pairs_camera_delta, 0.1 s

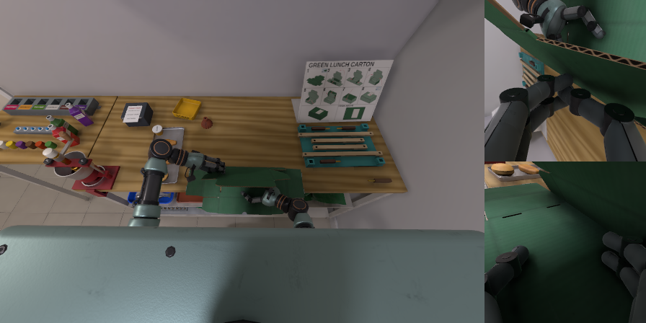R 34 106 785, -77 -36 52, 56 -78 29, 79, tips 0 -49 146, 12 47 146, -12 48 147. L -80 32 687, 85 28 46, -53 38 75, 0, tips 0 1 142, 12 0 144, -12 -1 145. Base. Head 1 62. Camera 760, 0 -47 -88

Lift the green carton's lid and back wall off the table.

R: position x=+1 y=+5 z=+6 rotation rx=-0.2 ry=+1.1 rz=-0.8 grip=+1 thumb thumb_x=+0 thumb_y=-1 thumb_z=+0 index index_x=+0 index_y=+0 index_z=+0 middle middle_x=+0 middle_y=-1 middle_z=+0 | L: position x=+0 y=+13 z=+1 rotation rx=+0.3 ry=-0.8 rz=+0.3 thumb thumb_x=+0 thumb_y=-4 thumb_z=-3 index index_x=+0 index_y=+3 index_z=-2 middle middle_x=+0 middle_y=+4 middle_z=-2 | base forward=+0 left=+0 turn_left=+0.0
